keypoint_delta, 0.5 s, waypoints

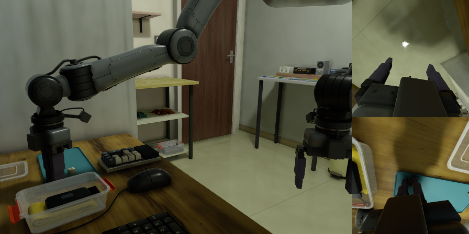R -295 287 577, 0 100 0, -81 0 58, 17. L 329 288 527, 0 100 0, -97 0 23, 94. Base. Camera 308, 0 24 97, 100 1 0

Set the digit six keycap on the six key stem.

R506480505495499502504499498 L500500500 B500500500
